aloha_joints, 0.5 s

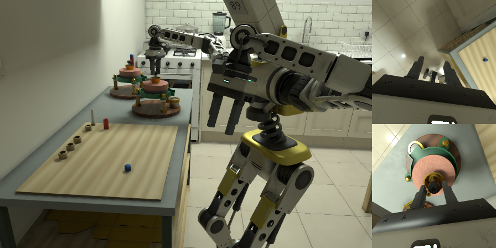R joints 69 115 -62 80 -83 101 -155, 181 -667 216, 1 0 -100, 84 55 1, 40. L joints 132 65 -103 118 101 -96 -116, 397 281 294, 30 6 -95, 21 -98 0, 50. Torso joints 387. Base. Camera 797 861 575, -43 -82 -37, -89 46 2
[2.309, 1.132, -1.799, 2.057, 1.771, -1.683, -2.032, 0.46, 1.211, 2.004, -1.074, 1.390, -1.446, 1.754, -2.712, 0.36, 0.387, 0.000, 0.000, 0.000]

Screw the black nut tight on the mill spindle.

[2.309, 1.131, -1.799, 2.056, 1.771, -1.683, -2.032, 0.46, 1.202, 1.996, -1.066, 1.384, -1.451, 1.763, -2.758, 0.01, 0.387, 0.000, 0.000, 0.000]
